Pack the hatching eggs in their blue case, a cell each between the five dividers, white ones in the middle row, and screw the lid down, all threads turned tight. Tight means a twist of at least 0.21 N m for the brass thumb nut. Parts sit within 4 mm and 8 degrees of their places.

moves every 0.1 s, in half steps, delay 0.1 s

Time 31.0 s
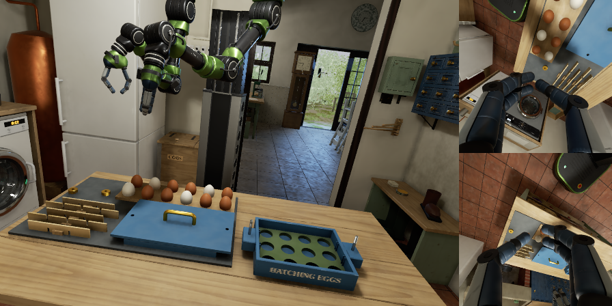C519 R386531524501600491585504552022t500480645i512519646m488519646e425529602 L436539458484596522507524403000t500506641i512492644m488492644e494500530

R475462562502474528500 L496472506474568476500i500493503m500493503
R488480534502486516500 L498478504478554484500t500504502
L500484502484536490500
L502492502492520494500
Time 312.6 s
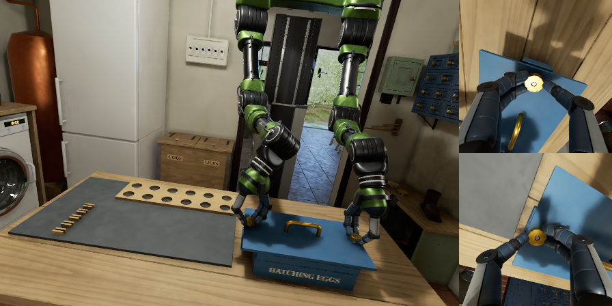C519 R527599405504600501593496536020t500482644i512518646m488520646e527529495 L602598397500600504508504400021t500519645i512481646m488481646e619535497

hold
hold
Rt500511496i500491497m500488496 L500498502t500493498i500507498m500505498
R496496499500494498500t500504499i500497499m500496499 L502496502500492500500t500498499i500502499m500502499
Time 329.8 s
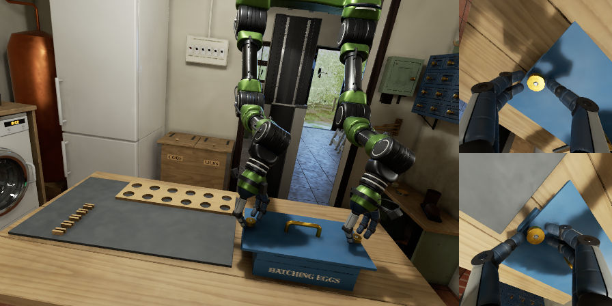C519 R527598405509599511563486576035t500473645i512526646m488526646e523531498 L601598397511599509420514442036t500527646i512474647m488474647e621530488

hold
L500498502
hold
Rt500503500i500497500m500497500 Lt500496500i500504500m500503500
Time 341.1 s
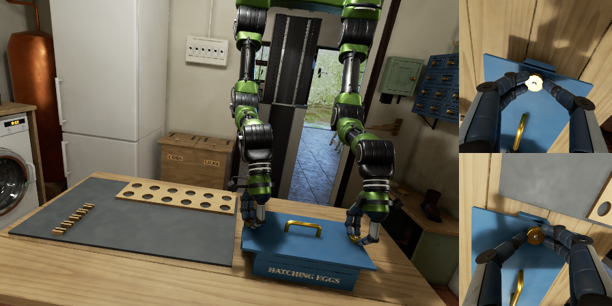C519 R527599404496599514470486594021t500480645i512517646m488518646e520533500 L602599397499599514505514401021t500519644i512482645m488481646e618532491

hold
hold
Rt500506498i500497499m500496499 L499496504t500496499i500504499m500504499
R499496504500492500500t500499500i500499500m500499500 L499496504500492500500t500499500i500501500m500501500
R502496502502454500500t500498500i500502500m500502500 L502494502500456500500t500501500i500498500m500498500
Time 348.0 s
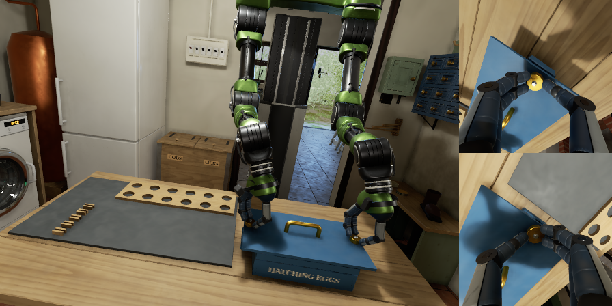C519 R528598405494599514456485588019t500480645i512516645m488517645e520532499 L602598397497599515520516403018t500519644i512484645m488483646e617531490

Lt500492498i500506498m500507498
L501504504498512500500
Ri500497499m500497499 L501504504500504500500i500509498m500507498
hold
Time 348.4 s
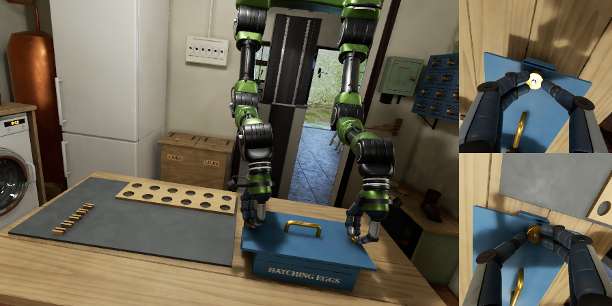C519 R527598404497599514470486594019t500480645i512515645m488516645e520533500 L601598397500599514505514401017t500517644i512483645m488484646e618531491

hold
R497502505t500509497m500497499 Lt500495499i500507498m500506498
R497500505498492502500t500503499i500499500m500499500 L501502504500492500500t500498499i500502499m500502499
R499500504494456499500t500499500i500501500m500501500 L503502503496456499500t500501500i500499500m500499500
R501500504491414496500t500498500i500502500m500502500 L505502503492414498500t500502500i500497500m500498500
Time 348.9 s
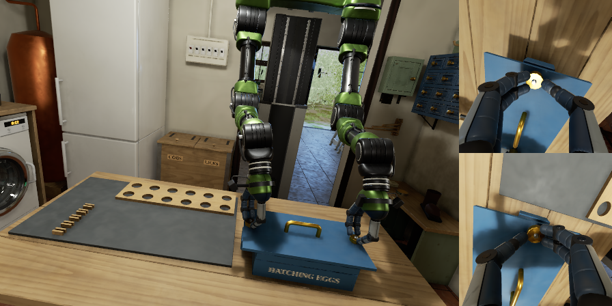C519 R527598405496599513464487592020t500479645i512516645m488516645e520533500 L601598397499599513512513402018t500518644i512483646m488484646e618532491

R501500504488382491500t500497500i500504500m500504500 L503502503487382495500t500503500i500496500m500497500
R500500502488368489500t500497500i500505500m500505500 L501502504486366491500t500504500i500495500m500496500
R498500502489362485500t500496500i500507501m500506501 L497504503487362487500t500507501i500494501m500493501
R495502503491370484500t500496500i500506501m500505501 L497502503489366485500i500495501m500492501
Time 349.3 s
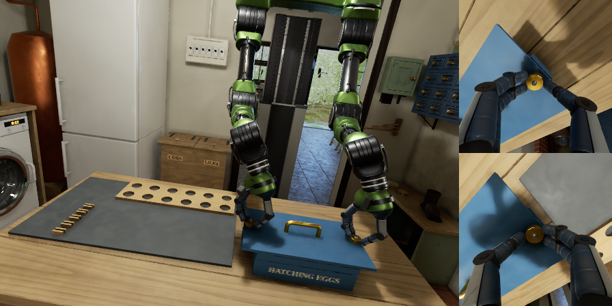C519 R527599405495600504412493547029t500475645i512521645m488521645e517531497 L602599397496600505572507431028t500523644i512478646m488478646e614530489

R498500502495406487500t500498500i500505501m500504501 L497500503491404488500i500496501m500494501
R500498502498448491500 L499498504494446490500m500498500
R502496502499480496500
Li500499500
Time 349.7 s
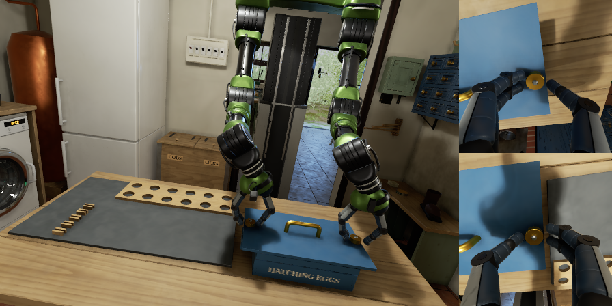C519 R527599405500600500400500509036t500472645i512525646m488525646e515528492 L601599397500600500594500466035t500527645i512475647m488473647e611526485

Rm500501500
hold
R502500502t500508500i500493500m500492500 Lt500493501i500509500m500508500
R503502503t500503500i500499500m500498500 L502502502502500502500t500498500i500502500m500502500
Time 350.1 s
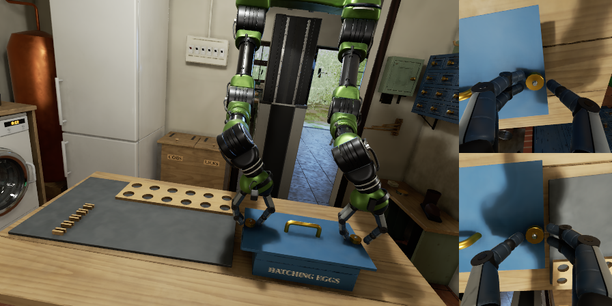C519 R527599405500600500400500507033t500474645i512524646m488524646e514527492 L601599397501600500595499468033t500526645i512476647m488475647e610525484

R505502505t500511497i500492498m500492498 L501502504t500489497i500509498m500509498
R503502505t500499500i500496500m500496500 L501502504t500495500i500505500m500505500
R503502505 L501502504t500500501
Rt500502499i500500501m500499500 Lt500497499i500503499m500502500
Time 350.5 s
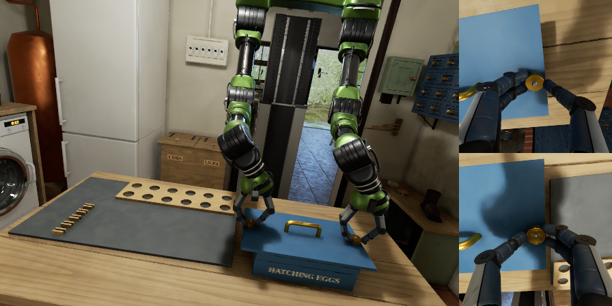C519 R528599405500600500400500508025t500477645i512520646m488519646e515527492 L602599397500600501595501468024t500521645i512480647m488481647e610525484

Rt500515495i500491497m500491497 Lt500486494i500511495m500510496
R502500502t500525489i500484493m500484493 Lt500475488i500518492m500517493
Rt500519493i500486495m500487495 Lt500474487i500519492m500518492
Ri500486495m500487495 Lt500474488i500520493m500519493
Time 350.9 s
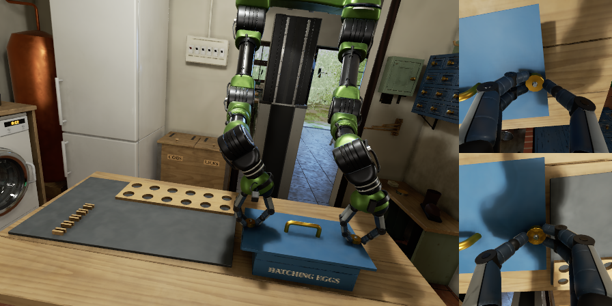C519 R528600405500600500400500508020t500481644i512519646m488517645e515527492 L602600397500600501595501468020t500519644i512482646m488482646e610525484

Rm500487496 Li500520492
Rt500517494
R500498502500504500500 L501498504498504500500
R500498502500524500500 L501498504498522500500
R500498502500546500500 L501498504498546500500
R500498502500564500500t500520492i500484494m500485494 L499498504500562500500
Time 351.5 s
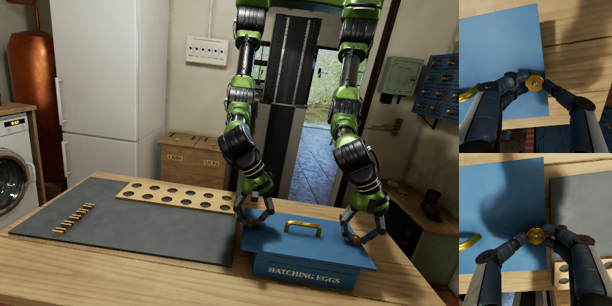C519 R528600405500600500401500514020t500481644i512519646m488517646e515529494 L602600397499600500592501462019t500519644i512482646m488482646e611527486

R500498502500566500500t500523490i500482493m500483493 L499498504500566500500
R500498502498550500500t500525488i500480492m500482492 L499498504498550500500
Rm500483493 L501498504
hold
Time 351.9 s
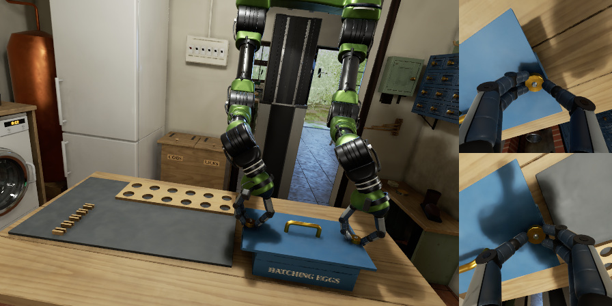C519 R528600405500600501411500545019t500481644i512519646m488516645e516532499 L602600397499600500576501435019t500519644i512482646m488483646e613531491

Ri500479492
hold
R498498502500502500500
hold
R498498502500514500500 L501498504500514500500
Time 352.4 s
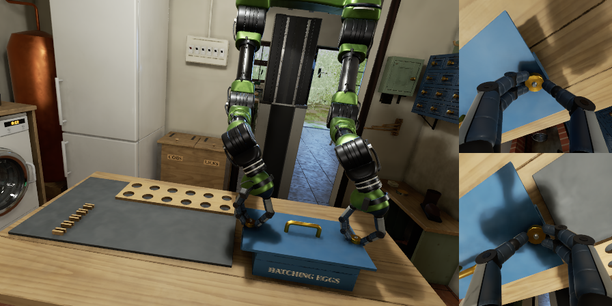C519 R528600405500600500412500547019t500481644i512519646m488516645e516533500 L602600397499600500574501433019t500519644i512482646m488483646e613531492

R498498502500534500500 L501498504500534500500
R498498502500552502500 L501498504500554500500
R499498504500562500500 L501498504500564498500
R499498504500554500500i500482492m500482492 L501498504498558498500
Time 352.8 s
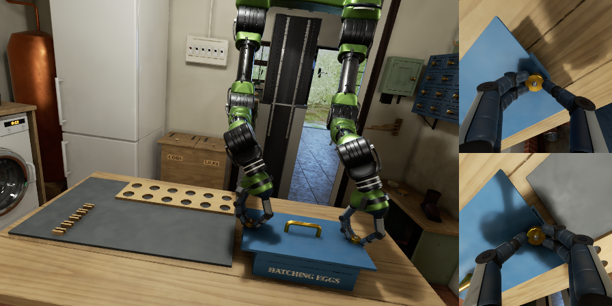C519 R528600405500600500425500566019t500481644i512517645m488517645e517534503 L601600397499600501557501418019t500519644i512482646m488483646e615533495

R501498504500536500500 L501498504498538500500
hold
Ri500483493m500479491
Lt500476489i500523491m500516493
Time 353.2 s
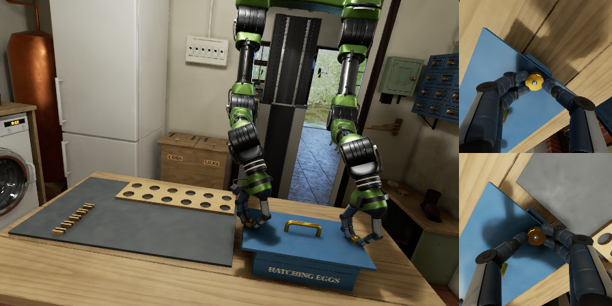C519 R528600405500600501435500576019t500481644i512516645m488518646e517535505 L601600397499600500544501410019t500519644i512481646m488485645e616534496

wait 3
R501496504t500513495i500491497m500489496 L505496505t500487495i500512496m500508497
R501494504t500501500i500499500m500499500 Lt500501500i500501500m500501500
Rt500499500i500501500m500501500 L505494505t500501500i500499500m500499500
R501488504t500498500i500503500m500502500 L505490505t500502500i500497500m500497500
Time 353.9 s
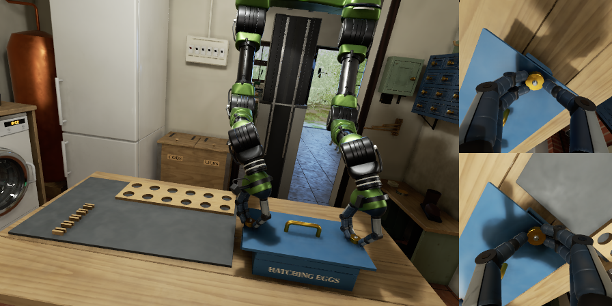C519 R527600405500600501435500576023t500479644i512518646m488519646e517536505 L601600397499600500543501410022t500521644i512480646m488484646e616535497

R502468502t500497500i500504500m500504500 L505470503t500502500i500496500m500496500
R499442504t500492500i500510500m500509500 L505444503t500507500i500492500m500489500
R493412511500504500500t500483500i500519500m500516500 L510412510t500518501i500485500m500478500
R482394525500506500500t500486501i500516501m500514501 L519394523500496500500t500515501i500486500m500482500
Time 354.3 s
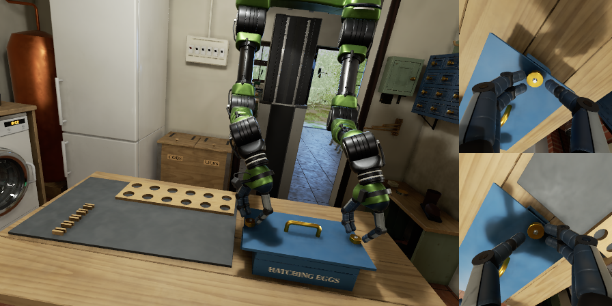C519 R528592406500600500436500577040t500470645i512528646m488528646e517536506 L602592398499600500543500410040t500529645i512472647m488473646e617535498

R460394550500510500500 L541394546500490500500m500489500
R437406578500516500500m500505500 L564406572502486500500
R417428602500522500500 L585426595502480500500
R408446619500524500500t500499500 L600444611502476498500
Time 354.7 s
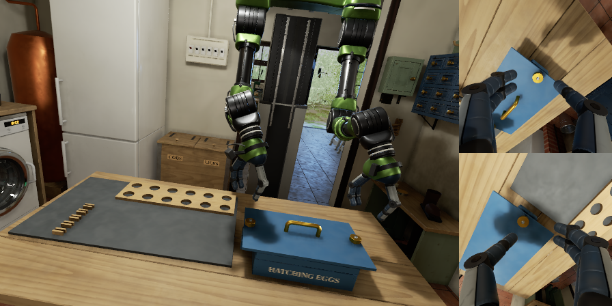C519 R519576416500600499443501582059t500462645i512538647m488537647e515540515 L611576407499600500549500413060t500539645i512462646m488462646e621539506

R399462629502526500500 L608462621502474498500
R394472634502528500500 L613474626502474498500
R395480630502528500500 L611480624502474498500
R402484624502526500500 L605484616502476498500
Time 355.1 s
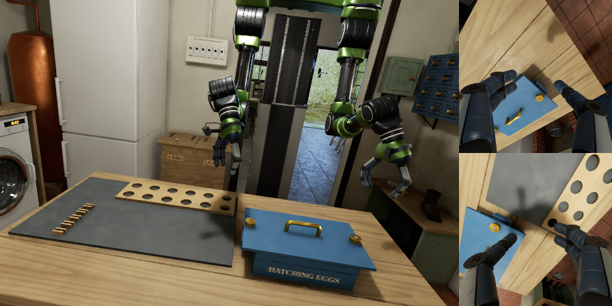C519 R502570437501600499456501590060t500461645i512538647m488538646e514544532 L629571427499600500561501421060t500539645i512462646m488462646e626544522

R419486603502522500500 L585486595500480498500
R439490579502516502500 L566490572500484500500
R463494547 L539494544
hold
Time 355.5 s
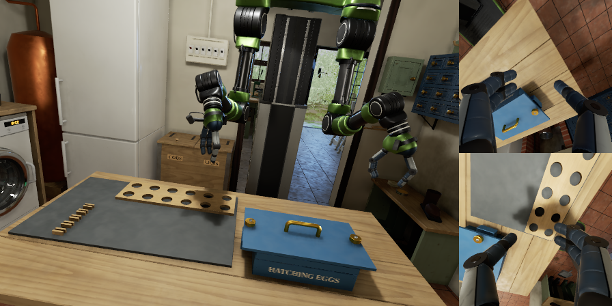C519 R491569450500600499465501594060t500461645i512538647m488538646e515546541 L640569439499600500568500427060t500539645i512462646m488462646e628545532

R494500509502502500500 L506500508502498498500
hold
hold
hold
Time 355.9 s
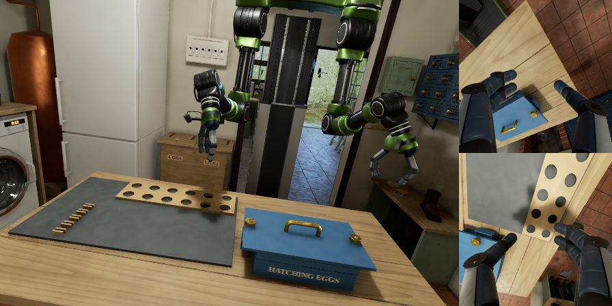C519 R490569452500600500466500594060t500461645i512538647m488538646e515546542 L641569441499600501569501428060t500539645i512462646m488462646e628546533

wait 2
L502500502
hold
R500498500
hold
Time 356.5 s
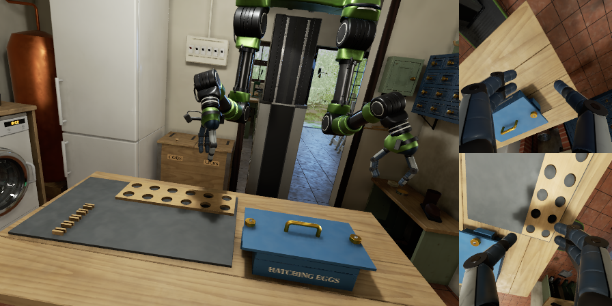C519 R490569452500600500466500594060t500461645i512538647m488538646e515546542 L642569441499600501569501428060t500539645i512462646m488462646e628546533

hold
hold
hold
hold
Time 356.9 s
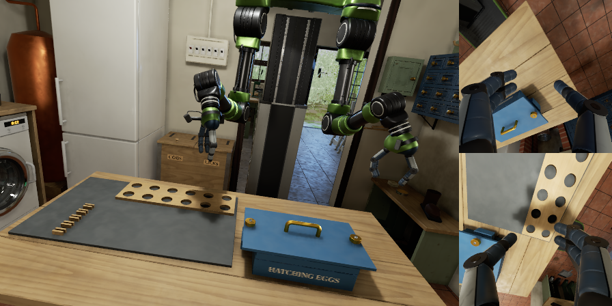C519 R490569452500600500466500594060t500461645i512538647m488538646e515546542 L642569441499600501569501428060t500539645i512462646m488462646e628546533

hold
hold
hold
hold
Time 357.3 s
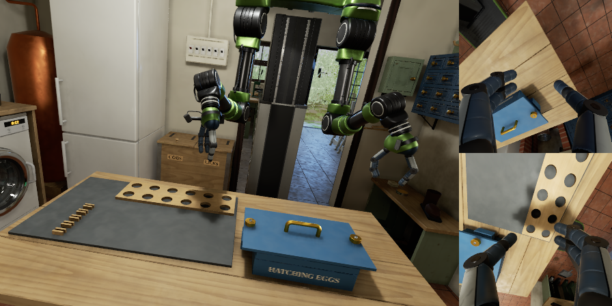C519 R490569452500600500466500594060t500461645i512538647m488538646e515546542 L642569441499600501569501428060t500539645i512462646m488462646e628546533

done
